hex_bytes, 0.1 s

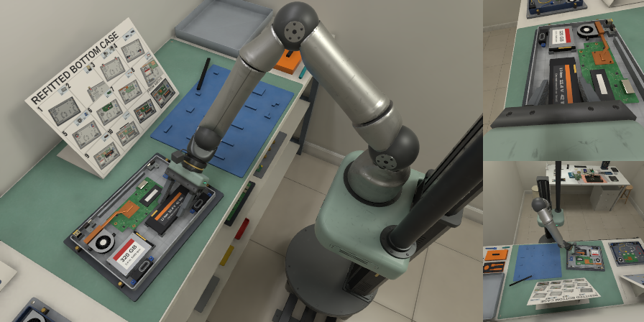R -189 857 452, -47 58 -66, -82 0 58, 59. Base. Camera 891, 1 82 58, 100 -1 0

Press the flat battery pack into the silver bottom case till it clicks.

8298017E18037F58008D4800800800
